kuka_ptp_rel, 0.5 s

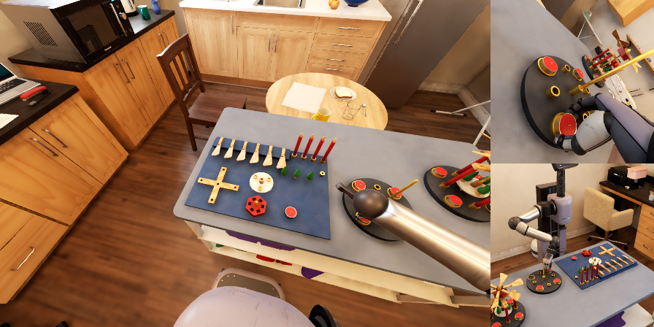R joints 90 78 68 125 -138 -90 114, 410 -325 34, -4 -5 -100, 50 -87 2, 32, tips 13 16 104, 20 60 106, 5 61 105, -8 36 46. Torso joints 743. Base. Camera 122 15 607, 58 13 -81, 23 -97 0

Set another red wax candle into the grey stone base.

PTP_REL {A1 0.18, A2 0.05, A3 0.05, A4 0.13, A5 0.13, A6 -0.19, A7 -0.08}
GRIP(37.1)
SET_thumb({thumb_x -0.9, thumb_y -16.4, thumb_z 2.0})
SET_index({index_x 1.3, index_y 10.3, index_z 1.1})
SET_middle({middle_x 0.0, middle_y 8.1, middle_z 1.0})
